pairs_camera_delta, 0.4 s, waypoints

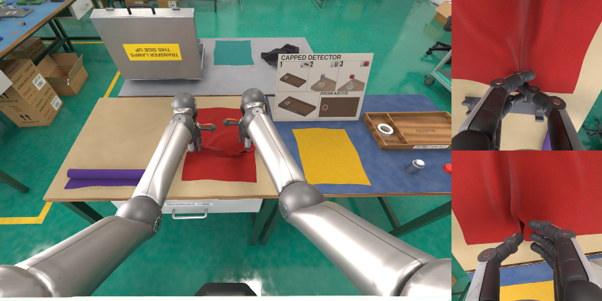R 85 -30 864, -1 56 83, 2 -83 56, 9, tips 0 -14 145, 23 12 146, 0 13 146, -23 13 146. L -130 -11 851, 0 57 82, -1 82 -57, 0, tips 0 -3 141, 23 4 144, 0 -19 147, -23 -8 145. Base. Head 0 52. Camera 1523, 0 -62 -79

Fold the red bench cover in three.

R: position x=+1 y=+4 z=+3 rotation rx=-0.6 ry=-0.3 rz=-0.4 grip=+36 thumb thumb_x=+0 thumb_y=-20 thumb_z=+0 index index_x=+0 index_y=+19 index_z=+0 middle middle_x=+0 middle_y=+19 middle_z=+0 ring ring_x=+0 ring_y=+19 ring_z=+0 | L: position x=+0 y=+0 z=+0 thumb thumb_x=+0 thumb_y=-4 thumb_z=-2 index index_x=+0 index_y=+1 index_z=+0 middle middle_x=+0 middle_y=+9 middle_z=-3 ring ring_x=+0 ring_y=+1 ring_z=-1 | base forward=+0 left=+0 turn_left=+0.0
